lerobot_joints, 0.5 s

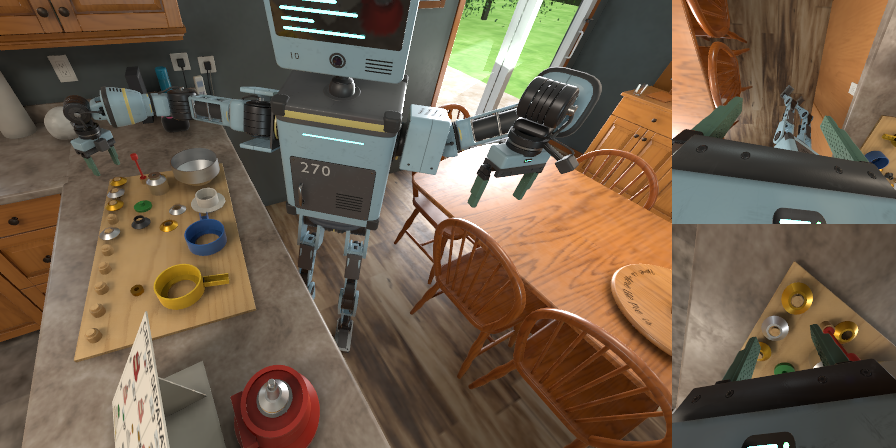R joints 118 112 -99 64 -99 94 52, 107 -818 120, 2 0 -100, -99 16 -2, 71. L joints 17 116 23 115 128 -104 63, 271 403 388, 0 0 -100, 49 -87 0, 110. Torso joints 513. Base. Camera 875 148 797, -72 -11 -69, -21 98 6
{"right_j1.pos": 118.0, "right_j2.pos": 111.9, "right_j3.pos": -99.2, "right_j4.pos": 64.0, "right_j5.pos": -99.5, "right_j6.pos": 94.3, "right_j7.pos": 51.5, "right_grip.pos": 64, "left_j1.pos": 17.1, "left_j2.pos": 116.0, "left_j3.pos": 22.6, "left_j4.pos": 115.5, "left_j5.pos": 127.7, "left_j6.pos": -104.1, "left_j7.pos": 62.7, "left_grip.pos": 100, "t1.pos": 512.8, "forward.pos": 0.0, "left.pos": 0.0, "turn_left.pos": 0.0}

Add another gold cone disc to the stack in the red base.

{"right_j1.pos": 121.2, "right_j2.pos": 109.5, "right_j3.pos": -109.9, "right_j4.pos": 51.2, "right_j5.pos": -96.6, "right_j6.pos": 86.0, "right_j7.pos": 44.8, "right_grip.pos": 64, "left_j1.pos": 16.6, "left_j2.pos": 116.1, "left_j3.pos": 22.4, "left_j4.pos": 115.5, "left_j5.pos": 127.6, "left_j6.pos": -103.8, "left_j7.pos": 62.6, "left_grip.pos": 100, "t1.pos": 513.8, "forward.pos": 0.0, "left.pos": -0.1, "turn_left.pos": 0.0}
